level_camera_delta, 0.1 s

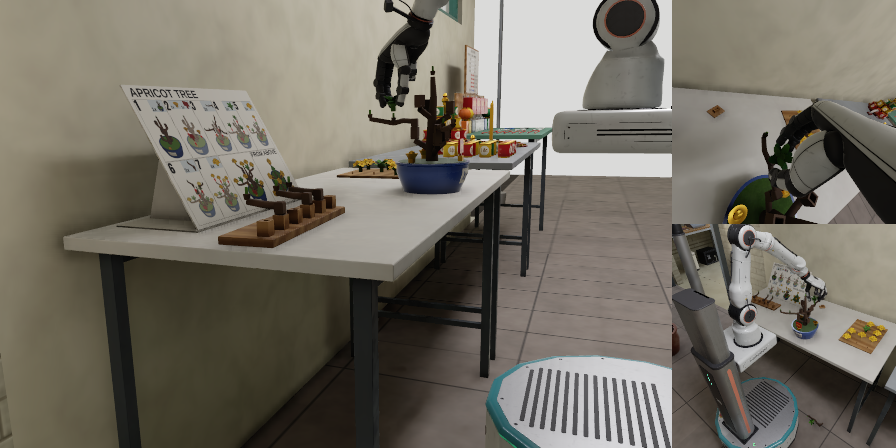R 151 -33 1540, -4 100 -5, -42 2 91, 44, tips 21 33 177, 33 99 178, 8 98 178, -14 61 80, -31 59 73. Base. Camera 945, 0 19 98, 100 2 0

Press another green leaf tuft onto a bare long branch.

R501508501500500500485t502528493i498486497m500486495r500500500l501500500 B500500500
